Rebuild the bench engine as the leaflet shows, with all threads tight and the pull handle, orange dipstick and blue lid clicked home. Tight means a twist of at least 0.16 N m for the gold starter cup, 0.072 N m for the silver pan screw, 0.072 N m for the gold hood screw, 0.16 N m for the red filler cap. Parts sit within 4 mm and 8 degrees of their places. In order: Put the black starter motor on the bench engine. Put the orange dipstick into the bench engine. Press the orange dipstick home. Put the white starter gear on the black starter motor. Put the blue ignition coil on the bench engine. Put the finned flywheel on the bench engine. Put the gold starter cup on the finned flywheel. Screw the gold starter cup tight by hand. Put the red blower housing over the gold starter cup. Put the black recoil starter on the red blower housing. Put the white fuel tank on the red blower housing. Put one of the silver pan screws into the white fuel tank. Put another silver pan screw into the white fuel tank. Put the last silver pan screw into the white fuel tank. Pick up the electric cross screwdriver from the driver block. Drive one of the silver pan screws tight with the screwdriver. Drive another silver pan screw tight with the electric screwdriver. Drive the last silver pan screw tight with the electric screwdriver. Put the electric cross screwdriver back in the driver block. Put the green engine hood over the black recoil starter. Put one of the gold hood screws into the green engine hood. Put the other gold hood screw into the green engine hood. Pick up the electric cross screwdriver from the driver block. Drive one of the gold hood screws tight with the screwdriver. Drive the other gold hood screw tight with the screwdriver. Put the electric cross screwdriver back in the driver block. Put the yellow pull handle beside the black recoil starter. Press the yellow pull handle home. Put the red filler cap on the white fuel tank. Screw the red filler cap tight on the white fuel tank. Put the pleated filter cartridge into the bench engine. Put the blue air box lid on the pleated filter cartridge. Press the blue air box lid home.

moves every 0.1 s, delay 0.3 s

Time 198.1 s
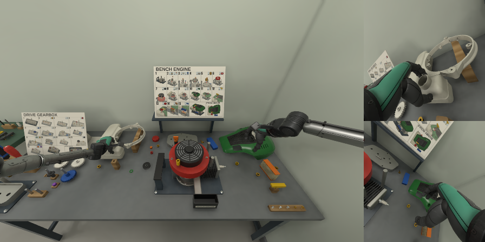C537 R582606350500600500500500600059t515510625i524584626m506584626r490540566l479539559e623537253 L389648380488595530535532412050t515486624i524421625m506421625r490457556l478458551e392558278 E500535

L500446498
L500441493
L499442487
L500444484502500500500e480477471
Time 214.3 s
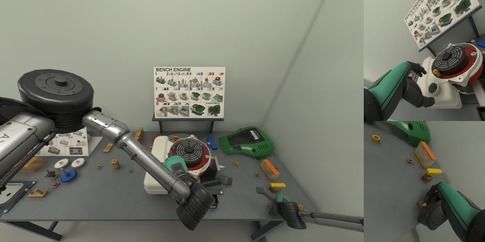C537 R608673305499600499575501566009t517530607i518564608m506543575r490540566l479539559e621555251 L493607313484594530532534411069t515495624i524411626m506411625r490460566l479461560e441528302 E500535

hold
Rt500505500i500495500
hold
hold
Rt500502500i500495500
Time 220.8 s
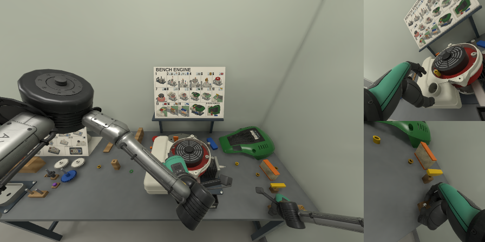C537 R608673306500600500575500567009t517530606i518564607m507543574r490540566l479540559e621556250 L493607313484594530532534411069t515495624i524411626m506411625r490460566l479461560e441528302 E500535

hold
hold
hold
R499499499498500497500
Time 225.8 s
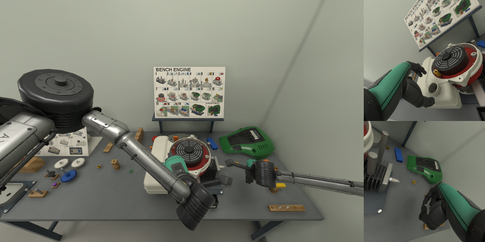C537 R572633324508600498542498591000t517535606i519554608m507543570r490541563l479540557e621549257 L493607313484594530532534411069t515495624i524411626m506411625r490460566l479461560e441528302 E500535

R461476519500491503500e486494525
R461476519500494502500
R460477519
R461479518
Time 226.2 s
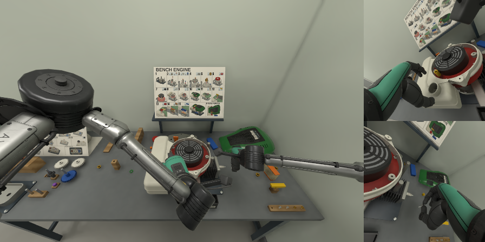C537 R555623332502600499526500597000t517535606i519554608m507543570r490541563l479540557e617547265 L493607313484594530532534411069t515495624i524411626m506411625r490460566l479461560e441528302 E500535

R466485516501500500500
R473492513
R484503507
R495509502e494501505
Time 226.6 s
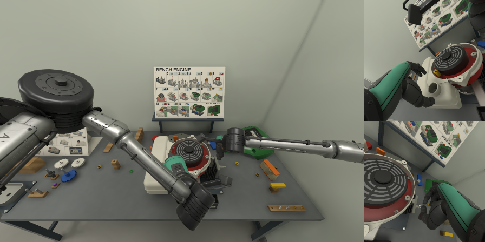C537 R538613340501600499521501598000t518535607i520553607m507543570r490541563l479540557e608545278 L493607313484594530532534411069t515495624i524411626m506411625r490460566l479461560e441528302 E500535

R501508500
R501502500
hold
hold
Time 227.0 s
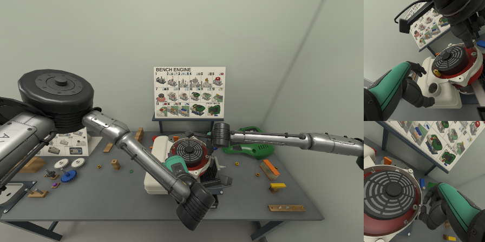C537 R531613344501600500521500598000t518535607i520553607m507543570r490541563l479540557e602546284 L494607313484594530532534411069t515495624i524411626m506411625r490460566l479461560e441528302 E500535

Ri500499500
hold
hold
hold
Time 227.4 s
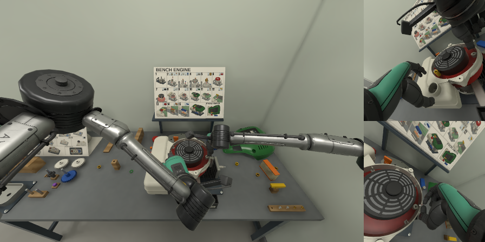C537 R531614344501600500521500598000t518535607i520553607m507543570r490541563l479540557e602546284 L493607313484594530532534411069t515495624i524411626m506411625r490460566l479461560e441528302 E500535

hold
R500501501498500500500
R500502501495500501500
R500503502494500501500
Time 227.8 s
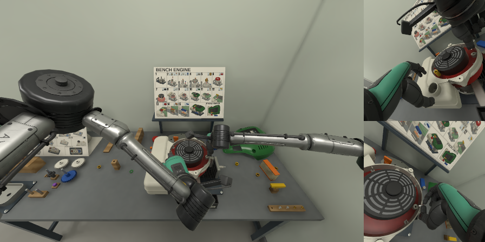C537 R531614344501600500521500598000t518535607i519553608m507543570r490541563l479540557e602546284 L493607313484594530532534411069t515495624i524411626m506411625r490460566l479461560e441528302 E500535

R500504502493500501500
R500504502493500501500
R500503502493500501500
R500503502493500501500
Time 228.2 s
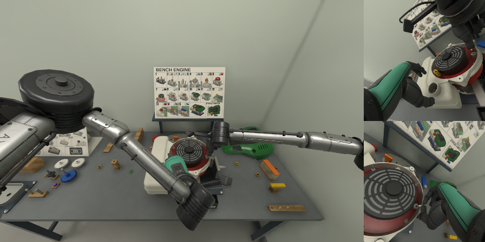C537 R531615344500600493521507598000t518535607i519553608m507543570r490541563l479540557e601546284 L493607313484594530532534411069t515495624i524411626m506411625r490460566l479461560e441528302 E500535

R500503502494500501500
R500504501495500501500
R500505501496500501500
hold
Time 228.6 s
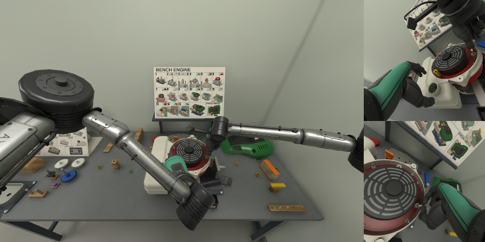C537 R531617345498598483520517596000t518535607i519553608m507543570r490541563l479540557e599546286 L493607313484594530532534411069t515495624i524411626m506411625r490460566l479461560e441528302 E500535

R500501500
hold
hold
hold
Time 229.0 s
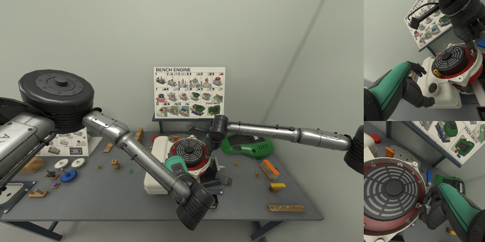C537 R531618345497598478520522596000t518535607i519553608m507543570r490541563l479540557e598547286 L493607313484594530532534411069t515495624i524411626m506411625r490460566l479461560e441528302 E500535

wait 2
R500501500501500499500
R499502499504500499500
R499503499505500499500
R500504499504500499500
R500503499503500500500
R500503500
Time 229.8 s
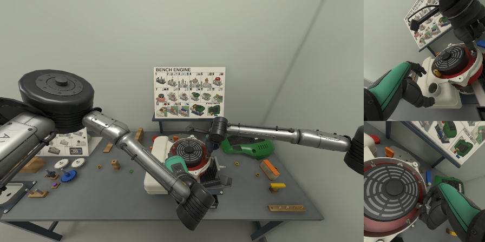C537 R531619345498598481520519596000t518535607i519553608m507543570r490541563l479540557e598547286 L493607313484594530532534411069t515495624i524411626m506411625r490460566l479461560e441528302 E500535

R501502500
R501502501
R500502500
R500503500
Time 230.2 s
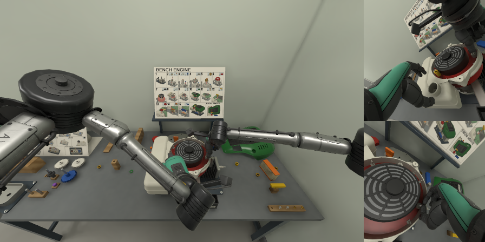C537 R531621345498599485521515597000t518535607i519553608m507543570r490541563l479540557e599548286 L493607313484594530532534411069t515495624i524411626m506411625r490460566l479461560e441528302 E500535

R500503500
R500504500
R499504499
R499504499
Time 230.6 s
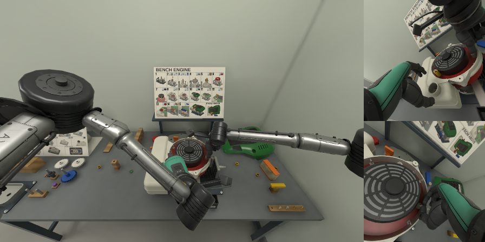C537 R531622345498599485521515597000t518535607i519553608m507543570r490541563l479540557e599549286 L493607313484594530532534411069t515495624i524411626m506411625r490460566l479461560e441528302 E500535

R500504499
R501499500
hold
hold
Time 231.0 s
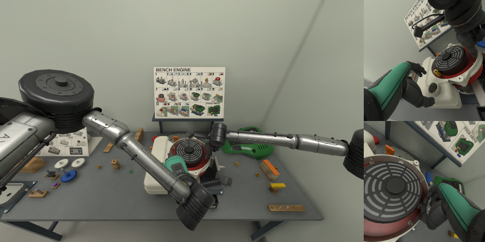C537 R531623345498599486520515597000t518535607i519553608m507543570r490541563l479540557e599549286 L493607313484594530532534411069t515495624i524411626m506411625r490460566l479461560e441528303 E500535

hold
hold
hold
hold
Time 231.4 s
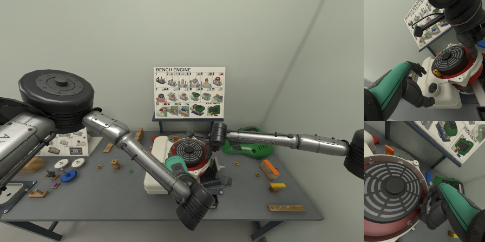C537 R531623345498599485521515597000t518535607i519553608m507543570r490541563l479540557e599549285 L493607313484594530532534411069t515495624i524411626m506411625r490460566l479461560e441528302 E500535

hold
hold
hold
hold
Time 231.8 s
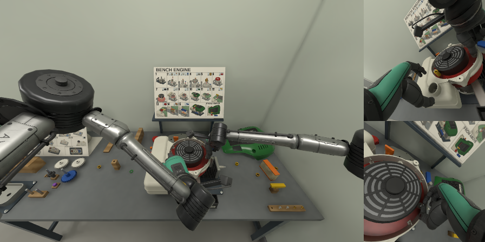C537 R531623345498599485521515597000t518535607i519553608m507543570r490541563l479540557e599549286 L493607313484594530532534411069t515495624i524411626m506411625r490460566l479461560e441528302 E500535

hold
R500498500t500503498
R500497500
hold
R500499500500499499500
hold
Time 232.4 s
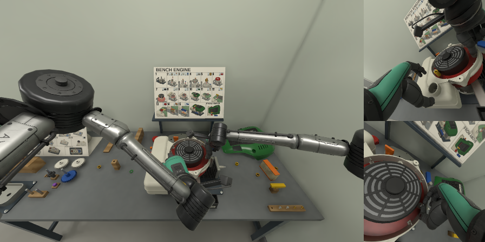C537 R531623345498599485521515597000t518535607i519553608m507543570r490541563l479540557e599549286 L493607313484594530532534411069t515495624i524411626m506411625r490460566l479461560e441528302 E500535

R499501500
R499502499
R500503499
R500504500
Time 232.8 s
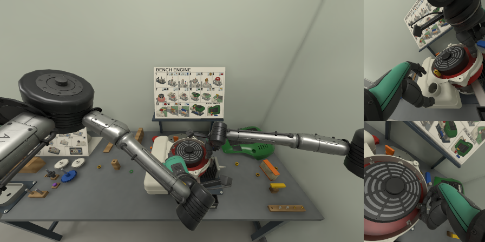C537 R531622345499599485520515597000t518535606i519554608m507543570r490541563l479540557e599549286 L493607313484594530532534411069t515495624i524411626m506411625r490460566l479461560e441528302 E500535

R500504500
R500500500
hold
hold
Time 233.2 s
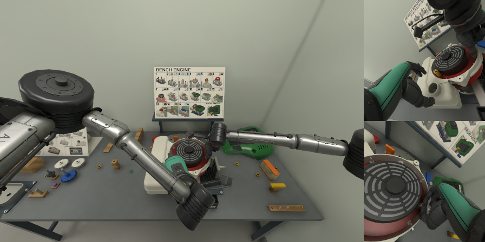C537 R531623345499599485520515597000t518536606i519554608m507543570r490541563l479540557e598550286 L493607313484594530532534411069t515495624i524411626m506411625r490460566l479461560e441528302 E500535

hold
hold
hold
hold
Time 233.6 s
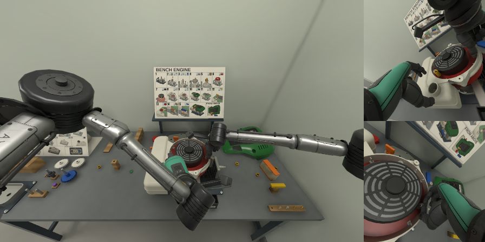C537 R531623345499599485520515597000t518536606i519554608m507543570r490541563l479540557e598550286 L493607313484594530532534411069t515495624i524411626m506411625r490460566l479461560e441528302 E500535

R500499499
R500497499
hold
R501498499
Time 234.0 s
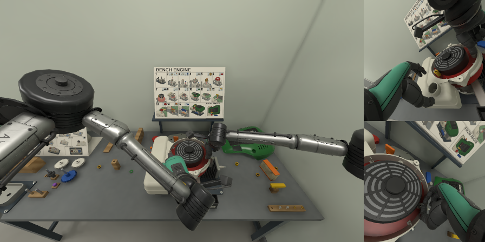C537 R531623345499599485520515597000t518536606i519554608m507543570r490541563l479540557e598550286 L493607313484594530532534411069t515495624i524411626m506411625r490460566l479461560e441528302 E500535

R503499498500501501500
R503499498
R502501499
R501502500
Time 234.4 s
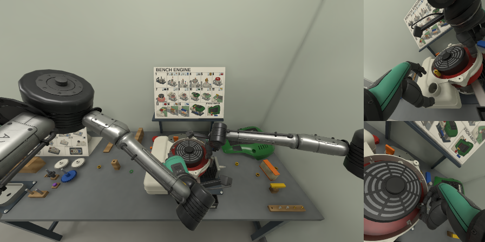C537 R531622345499599485520515597000t518536606i519554608m507543570r490541563l479540557e599549286 L493607313484594530532534411069t515495624i524411626m506411625r490460566l479461560e441528302 E500535

R501503500
R500503500
R500503499
R500499499
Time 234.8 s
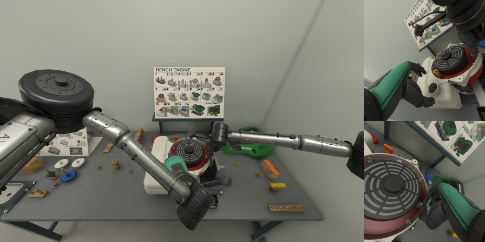C537 R532622345498599485521515597000t518536606i519554608m507543570r490541563l479540557e600549285 L493607313484594530532534411069t515495624i524411626m506411625r490460566l479461560e441528302 E500535

hold
Rt500501500
Ri500499500
R500500500
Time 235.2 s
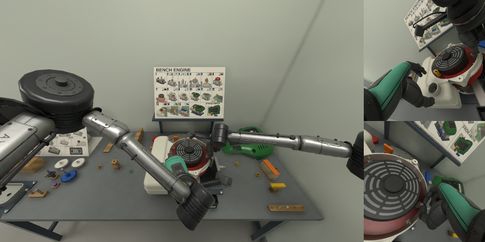C537 R532623345498599486521514597000t518536606i519554608m507543570r490541563l479540557e600550285 L493607313484594531532534411069t515495624i524411626m506411625r490460566l479461560e441528303 E500535

Ri500499500
Rt500501500r500500499l500500499
Rt500499500i500502500m500500501r499500500l501500500
Rt500496500i499508500m500500502r500500502l500500501
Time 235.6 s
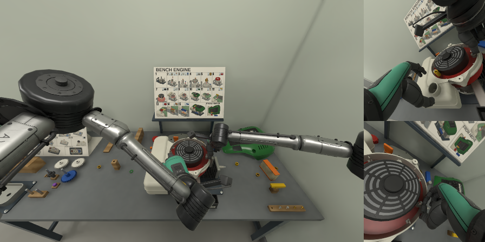C537 R532623345498599485521515597000t518537606i520552607m507543570r490541563l479540557e600550285 L493607313484594530532534411069t515495624i524411626m506411625r490460566l479461560e441528302 E500535

Rt499493501i498512501m500500504r500500502l500499502
Ri498511501r500500502l500500502
Ri498509500r500500502
Rt500498500
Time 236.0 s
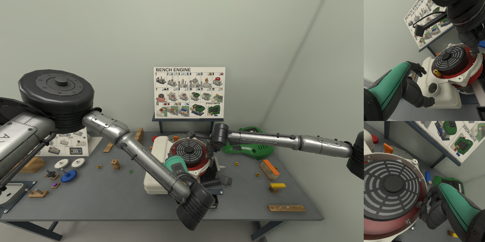C537 R532623345498599485521515597000t518536606i519554607m507543571r490541563l479540557e600550285 L493607313484594530532534411069t515495624i524411626m506411625r490460566l479461560e441528302 E500535

R500495500500501500500r500499501l500500501
R500490500i499502501
R500485500i500499501
R500483499i500498500
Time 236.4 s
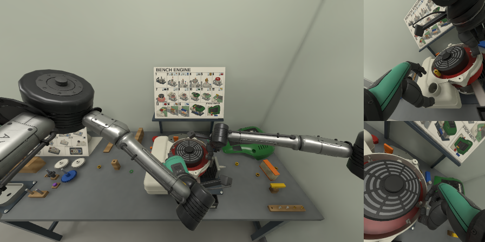C537 R532623345498599485521515597009t517530607i518565607m507543574r490541566l479539559e600550285 L493607313484594530532534411069t515495624i524411626m506411625r490460566l479461560e441528302 E500535

R500485500
R500489500i500498500
R500494500
hold
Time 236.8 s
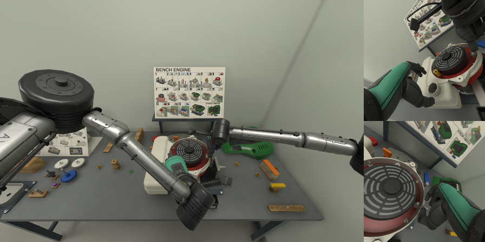C537 R532617345498599486521515597010t517529606i517566608m507543574r490540566l478539560e601548284 L493607313484594530532534411069t515495624i524411626m506411625r490460566l479461560e441528302 E500535

hold
hold
hold
hold
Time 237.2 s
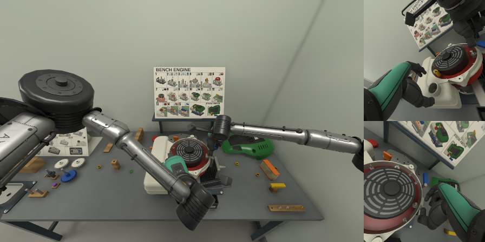C537 R532614345498599485521515597009t517529606i518564608m507543574r490540566l478539560e601547284 L493607313484594530532534411069t515495624i524411626m506411625r490460566l479461560e441528302 E500535

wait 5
R498504500503500499500
R496509501507499499500
R494512501509499499500
R494512501509499499500
R496511500507499499500
R498510500
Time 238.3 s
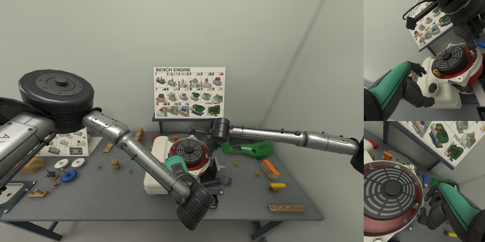C537 R531616345499599490521510597009t517529606i518564608m507543574r490540566l478539560e601548284 L493607313484594530532534411069t515495624i524411626m506411625r490460566l479461560e441528302 E500535

R499508500
R500507500e499500501
R501504500
hold
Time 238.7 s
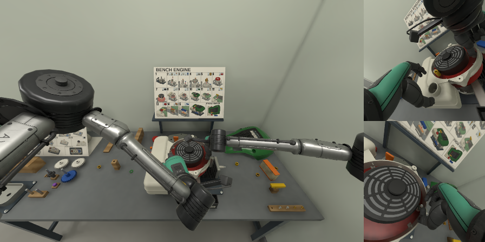C537 R530620346501600499520500598009t517529606i518564608m507543574r490540566l478539560e600551285 L493607313484594530532534411069t515495624i524411626m506411625r490460566l479461560e441528302 E500535

R500500500
Rt500504500i501495500
hold
Rt500504500i501495500
Rt500503500i500495500
